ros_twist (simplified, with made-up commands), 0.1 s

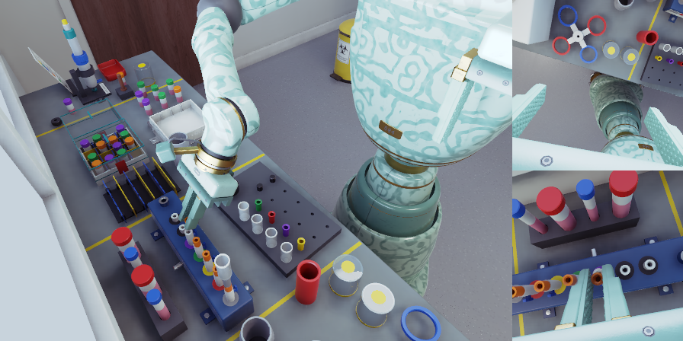R 637 -88 131, 53 -4 -85, -8 -100 0, 12. L 445 258 410, 0 0 -100, 0 -100 0, 110. Base. Camera 768 296 657, -41 -55 -73, -77 64 -4

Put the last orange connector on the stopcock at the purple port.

right_twist: {linear: {x: 0.008, y: 0.000, z: 0.000}, angular: {x: 0.00, y: 0.00, z: 0.00}}
right_gripper: {position: 0.008}
left_twist: {linear: {x: 0.000, y: 0.000, z: 0.000}, angular: {x: 0.00, y: 0.00, z: 0.00}}
left_gripper: {position: 0.110}
cmd_vel: {linear: {x: 0.000, y: 0.000}, angular: {z: 0.00}}
